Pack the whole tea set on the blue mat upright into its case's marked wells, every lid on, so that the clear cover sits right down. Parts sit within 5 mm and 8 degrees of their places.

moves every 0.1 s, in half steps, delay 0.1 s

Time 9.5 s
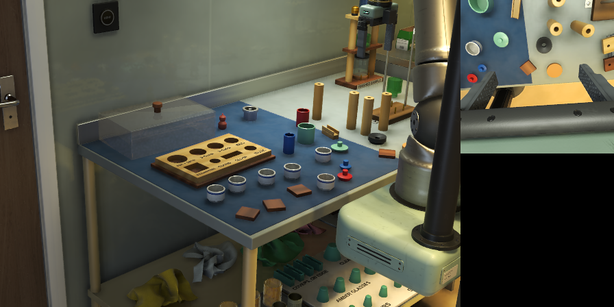C523 R601624720500600500573500568110e605541632

hold
R494500499
R482498499
R461508496
R440526492
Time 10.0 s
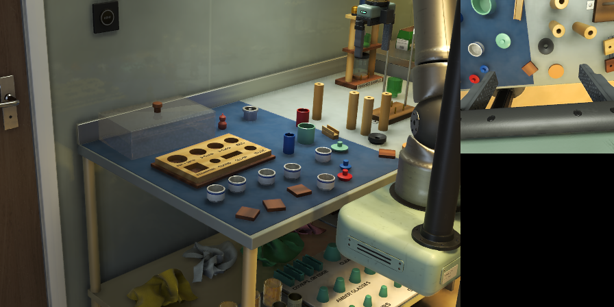C523 R598624719500600500573500568110e604541632

R424544491
R420556490500500500460
R422562491500500500460
R423564492500500500460
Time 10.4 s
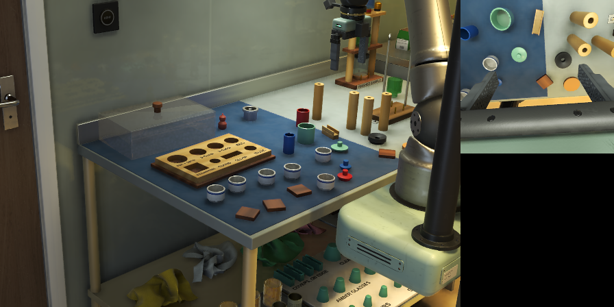C523 R581634718500600500573500568093e599543634

R428570493500500500486
R435574492
R442580492
R450584494
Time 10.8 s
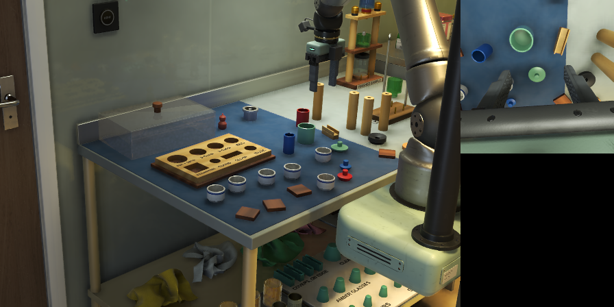C523 R566650716500600500573500568070e591548640

R463582497
R476574498
R489556498
R496536500
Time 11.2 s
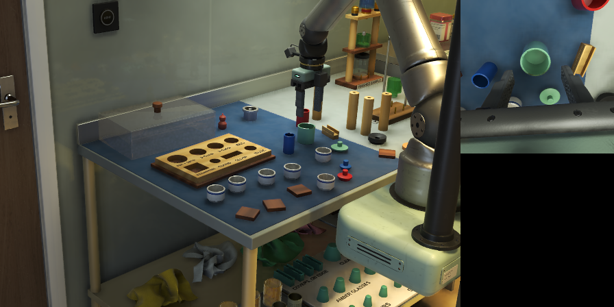C523 R558668715500600500573500568063e585555647

R498520499
hold
hold
hold
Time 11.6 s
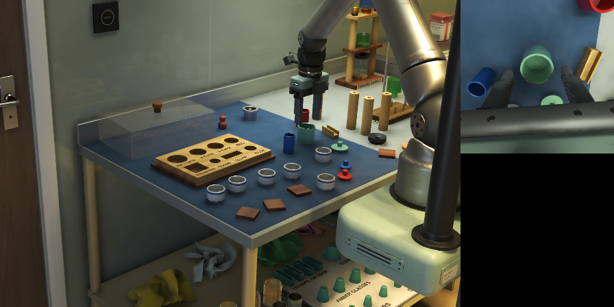C523 R558672715500600500573500568063e584558649

hold
R500516500
R500532500
R500536500
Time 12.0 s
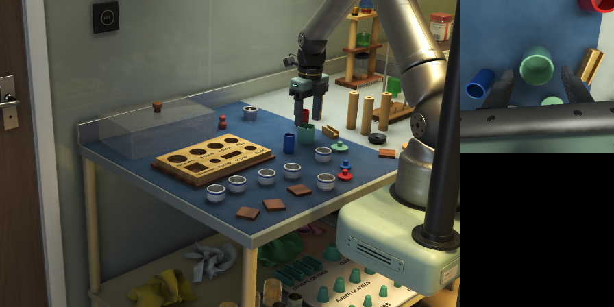C523 R558674715500600500573500568063e584558649

R501528498
R501516498
R500506500
hold
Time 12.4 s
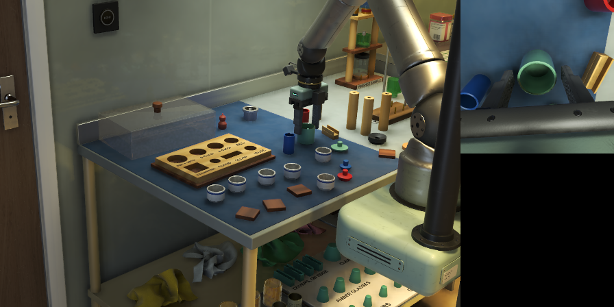C523 R558679715500600500573500568063e583561651

R500500500500500500481
hold
hold
hold
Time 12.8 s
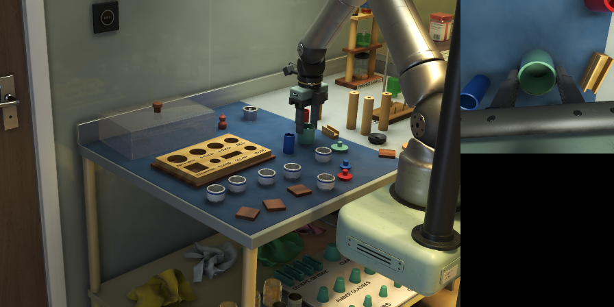C523 R558679715500600500573500568048e583561651

R500498500
R500486500
R495470497
R479450488
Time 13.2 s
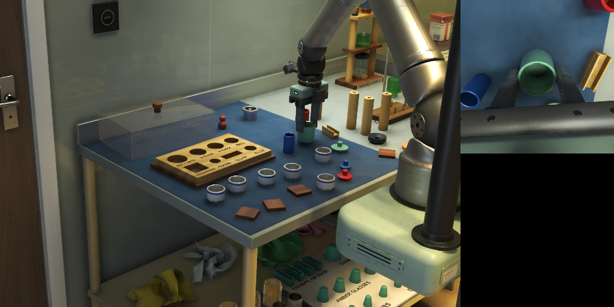C523 R558677715500600500573500568048e583561651

R460436477
R442438464
R428450456
R420462451
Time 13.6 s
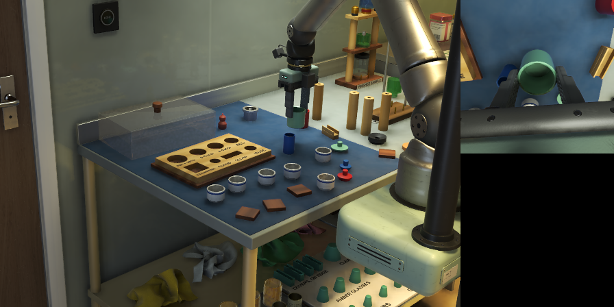C523 R548664709500600500573500568048e581554644

R416470449
R416476449
R416482449
R415486448
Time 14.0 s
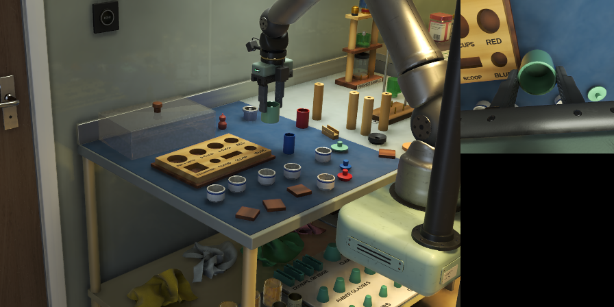C523 R529658698500600500573500568048e574551636

R413490447
R413494447
R414498445
R413502447
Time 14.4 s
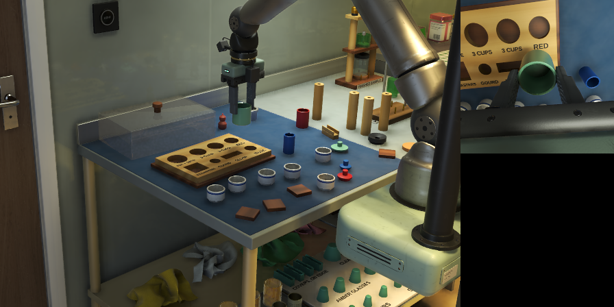C523 R509656686500600500573500568048e565552631

R415506448
R415510448
R415514448
R416522449
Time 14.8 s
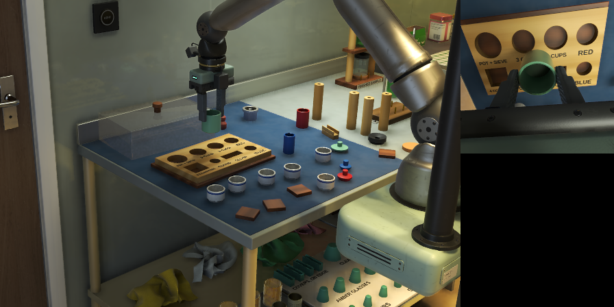C523 R490658675500600500573500568048e555556627

R423528450
R434538459
R452542472
R474536485
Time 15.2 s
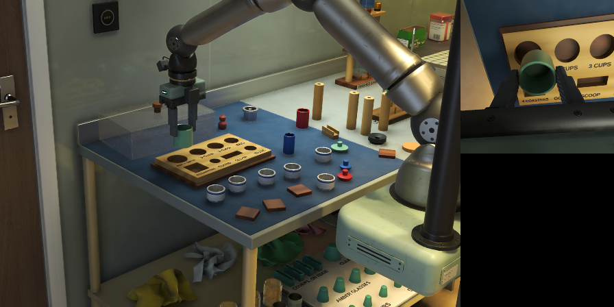C523 R473665665501600500573500568048e544565624

R491526495
R498514499
hold
hold
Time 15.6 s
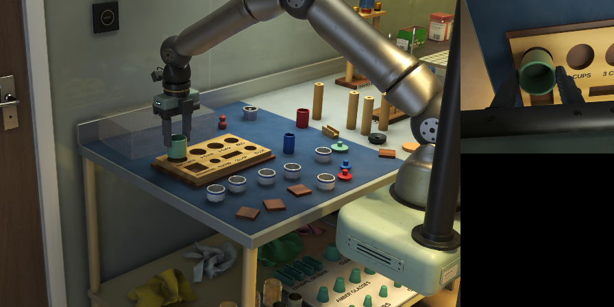C523 R471670664500600500573500568048e541569624

hold
R502506501
R502514501
R502520501
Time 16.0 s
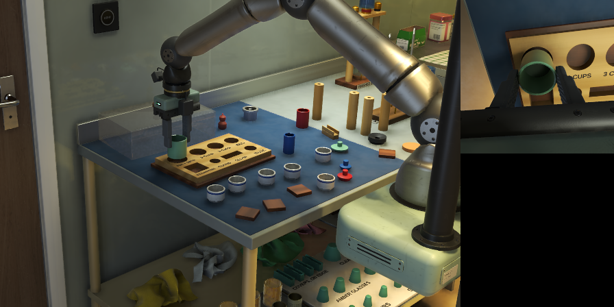C523 R471671664500600500573500568048e541569625

R500520500
R500520500
R500518500
R500512500
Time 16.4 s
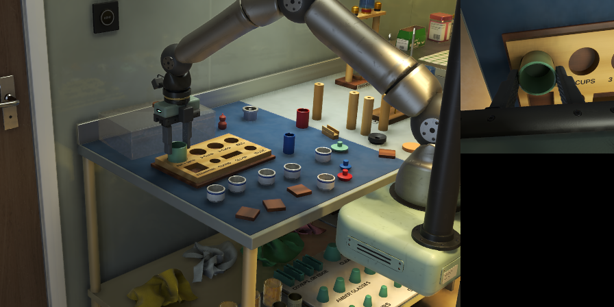C523 R471675664500600500573500568048e540571625

R500506500
hold
hold
R500502500500500500510
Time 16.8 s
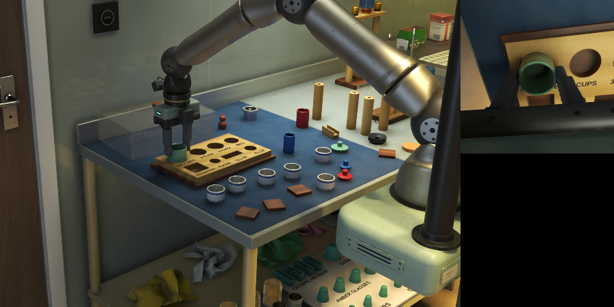C523 R471676664500600500573500568048e539572626

hold
hold
hold
R500492500
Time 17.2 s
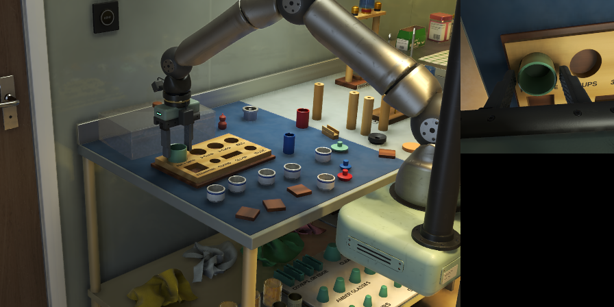C523 R471677664500600500573500568058e539572626

R500478500
R500464500
R501456503
R509458519502500501500
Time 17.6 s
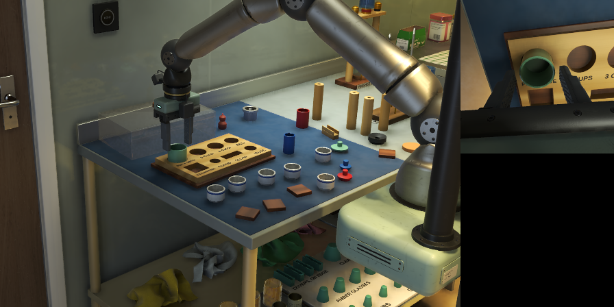C523 R471671664500600500573500568058e540570625

R521468543504500505500
R532480565504500505500
R539484583504500505500
R544488591506500506500
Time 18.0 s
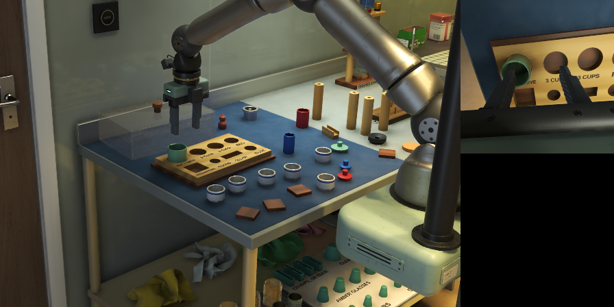C523 R476665672498600502573500568058e545566627

R546492592506500506500
R543496592506500506504
R543498592506500506500
R543498592506500506500
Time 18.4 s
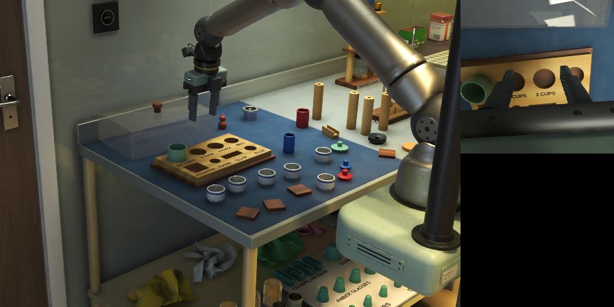C523 R487663695493599507573500568062e552566635

R543500592506500506500
R545502593506500506500
R546504592508500507500
R544504591509500505500
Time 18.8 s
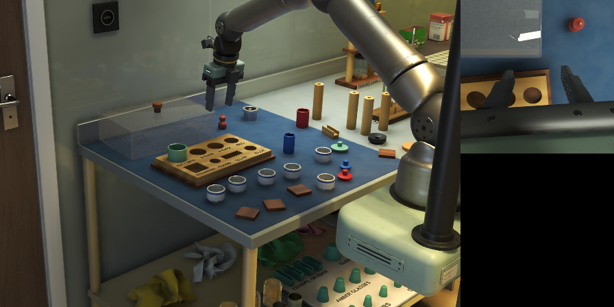C523 R498663716488599511573501569062e558570645

R544506591507500504500
R543508592506500506500
R545510593506500506500
R544514591506500506500
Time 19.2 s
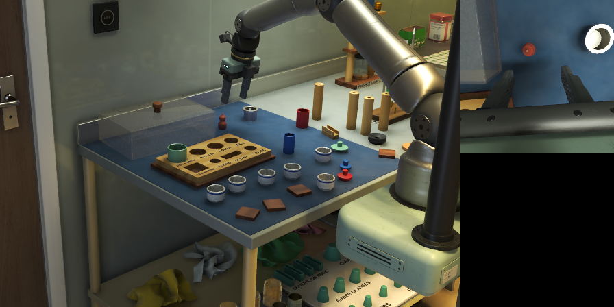C523 R508664737485597516573500569062e564577654

R543520590506500506500
R538526582506502506500
R532532568506502506500
R522530545504500505500
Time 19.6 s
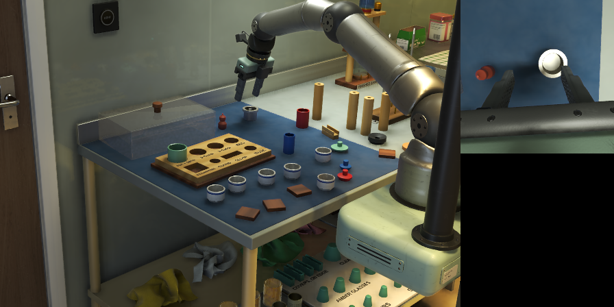C523 R517669755481596520573500568062e569591664

R509526524503500502500
R500518507503500502500
hold
hold
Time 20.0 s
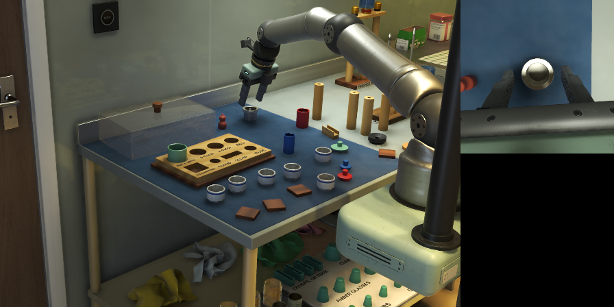C523 R520674760479595522573500568062e571599668

hold
R500500500
R500508500
R498518499
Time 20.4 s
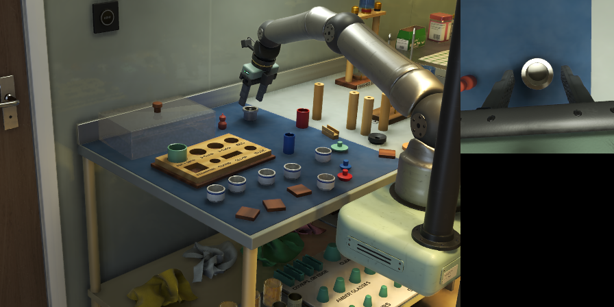C523 R520674760479595523573500568062e571598667

R498524499
R500522500
R500516500
R500508500
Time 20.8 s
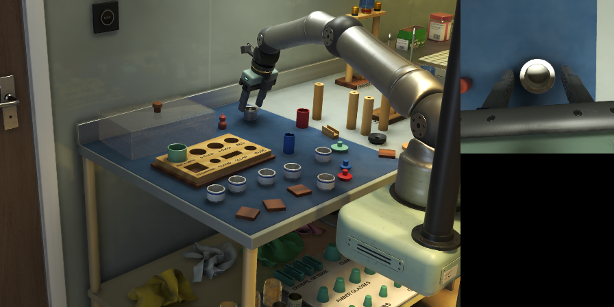C523 R519679760479595523573500568062e571601668

hold
R500500500500500500481
hold
hold
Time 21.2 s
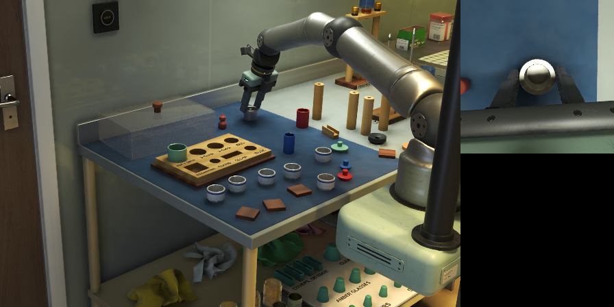C523 R519680760479595523573500568048e571601668

hold
R500498500
R499484497
R497466494
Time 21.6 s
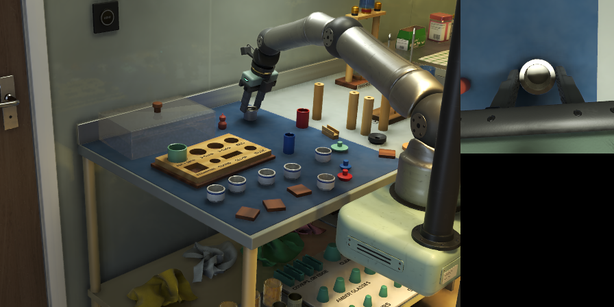C523 R519679760479595523573500568048e571601668

R490446478
R480430458
R469430438
R464444423
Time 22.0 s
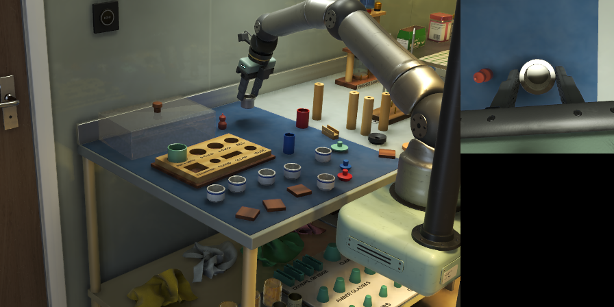C523 R517668755478595523573500568048e570589664

R459456416
R457462410
R454472408
R455476407
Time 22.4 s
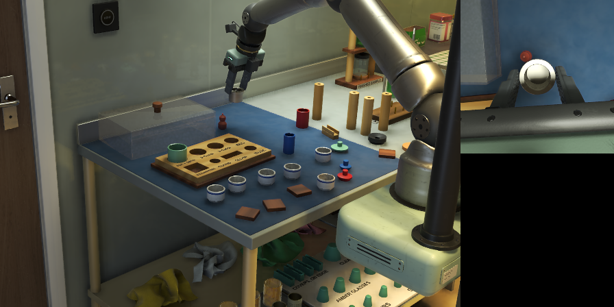C523 R506657734479595523573500568048e567571652

R453482406
R453484406
R455490407
R455492407
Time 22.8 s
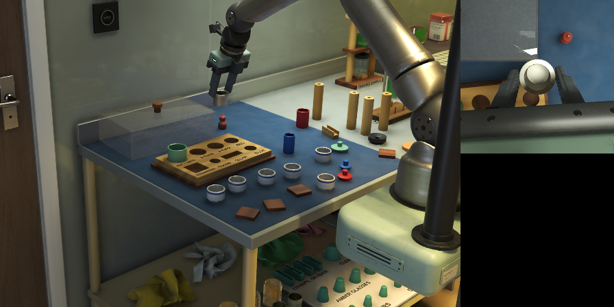C523 R495653713479595523573500568048e563560640

R452496405
R452498405
R455502407
R453506406
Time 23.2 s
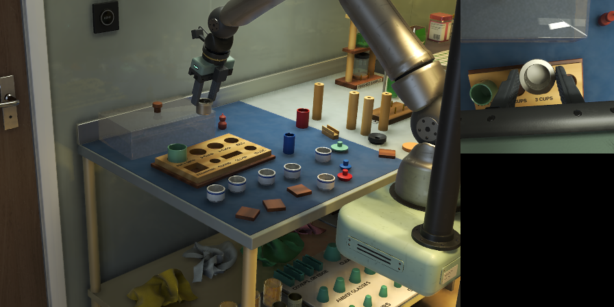C523 R486652694479595523573500568048e558554628

R453512406
R456518409
R461526419
R467532437
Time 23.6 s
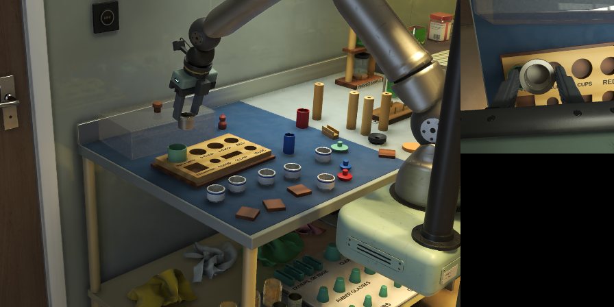C523 R475655674479595523573500568048e552553617

R482530464
R495524485
R499514497
hold
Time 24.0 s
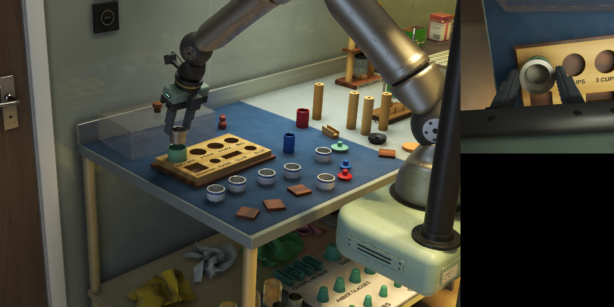C523 R471662664479595523573500568048e548555613

R500500500
hold
hold
R499506502
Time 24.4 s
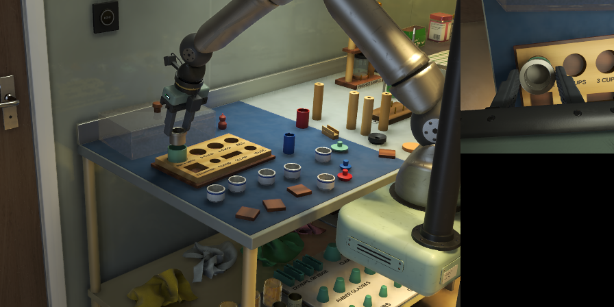C523 R471662664479595523573500568048e547555613

R499514502
R500520500
R500522500
R500522500
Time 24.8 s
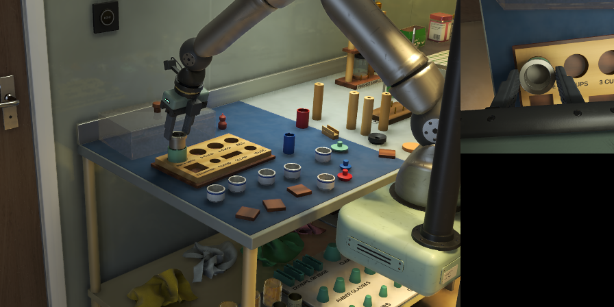C523 R471665664479595523573500568048e546556614

R500522500
R500520500
R500518500
R500512500
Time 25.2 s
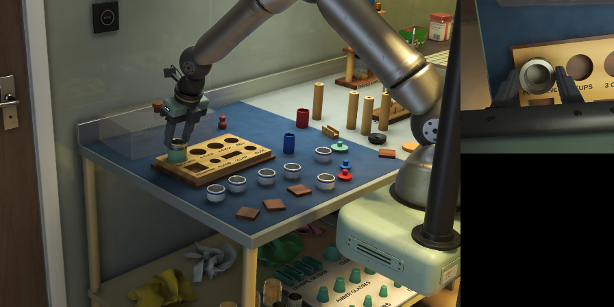C523 R470670665479595523573500568048e544559614

R500506500
hold
hold
R500502500500500500510
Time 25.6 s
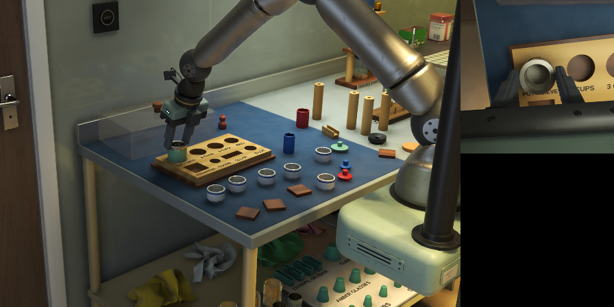C523 R470671664479595523573500568048e544559615

hold
hold
hold
R502492501
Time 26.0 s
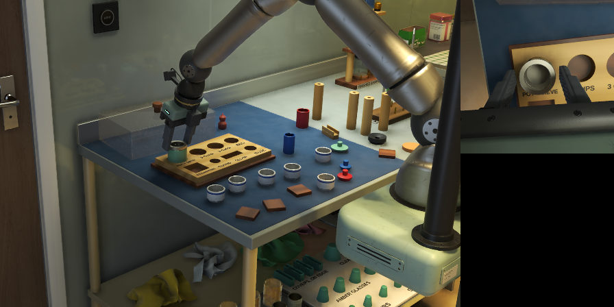C523 R470672664479595523573500568058e544559615

R502480501
R516472505498500499500
R540474514498500496500
R567480523496500495500
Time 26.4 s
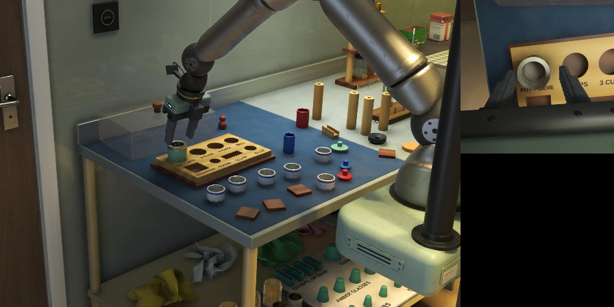C523 R473667665479595522573500568058e546557615

R589486531494500494500
R600490535494500494500
R603496534494500494500
R603498534494500494470
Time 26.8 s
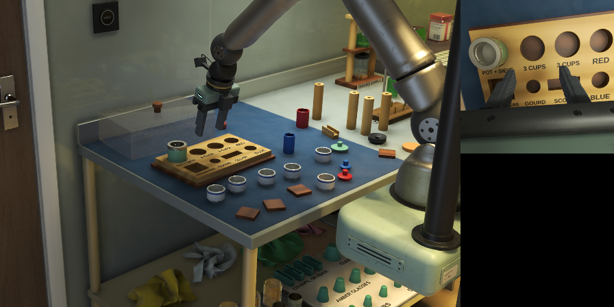C523 R491664671483597519573500568058e557550619

R603500537492500493500
R603502537492500493500
R603504537494500494500
R604504536494500494500
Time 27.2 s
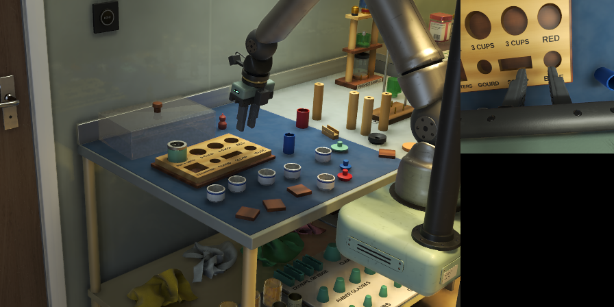C523 R517665680487598513573500568028e569546624

R602506536494500494500
R602508536494500494500
R602508536495500493500
R604510536493500492500
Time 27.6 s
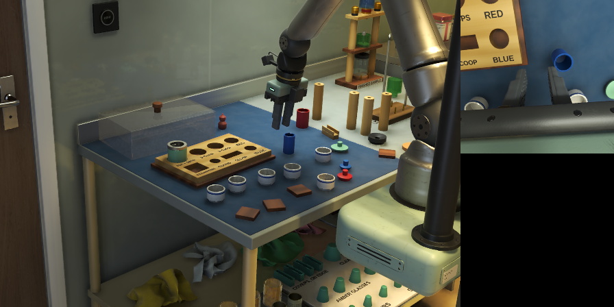C523 R540666688491599509573500569028e580544629

R602512536492500493500
R602516536494500494500
R602520536494500494500
R594524534494500494500
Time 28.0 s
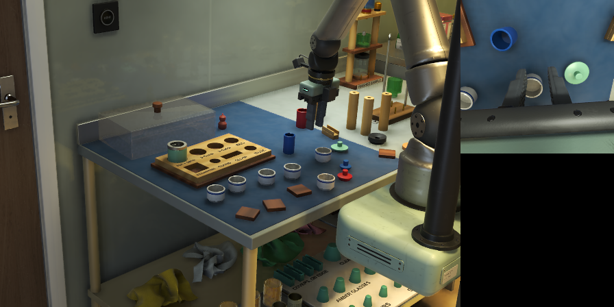C523 R563669695496600504573500569028e589545635

R582530530496500495500e533518535
R559530518498500496500e524518530
R529528510498502496500e507516520
R510520503
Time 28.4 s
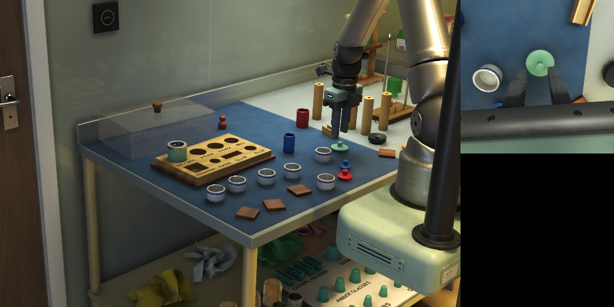C523 R579675700499600500573501569028e596548642

R502508501
hold
hold
hold
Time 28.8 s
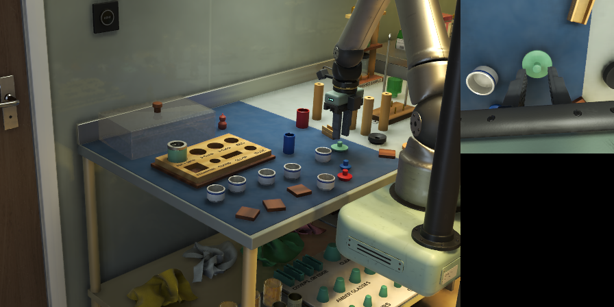C523 R580677701500600500573500568028e596550644

R500516500
R500530500
R500530500
R500522500
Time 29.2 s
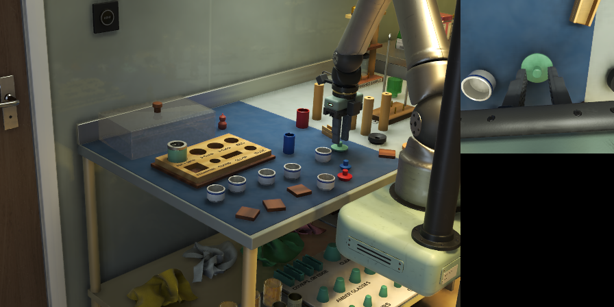C523 R580681701500600500573500568028e595552645

R500514500
hold
hold
R500500500500500500481
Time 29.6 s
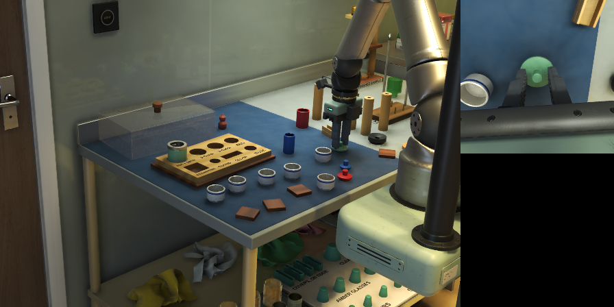C523 R580684700500600500573500568028e595553647

hold
hold
hold
R498498499
